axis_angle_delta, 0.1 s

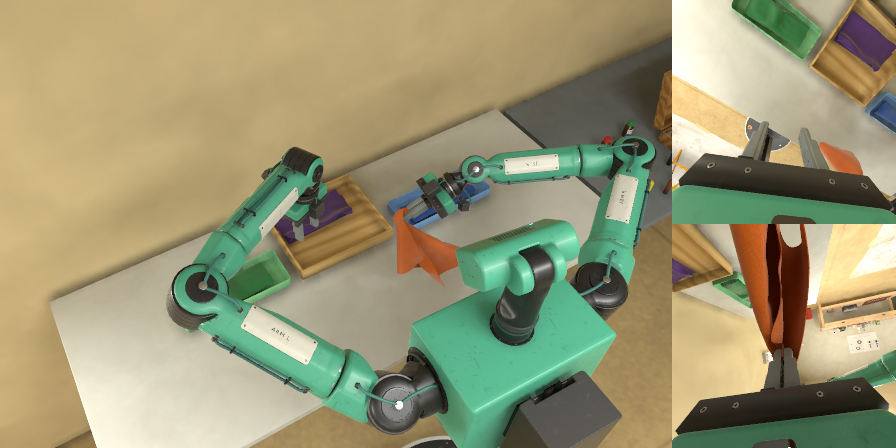R 518 -68 365, 7 90 -42, -100 8 0, 2. L 552 188 426, 1 1 -100, 43 -90 0, 45. Base. Camera -326 536 1566, 58 -28 -77, -46 -89 -2

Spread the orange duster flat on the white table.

right position: 0.0 -0.2 0.2; rotation: -1.00 0.03 0.00 2.1; gripper: 0.0
left position: -0.1 0.2 -0.7; rotation: -0.43 -0.25 -0.87 4.0
base: 0.0 0.0 0.0
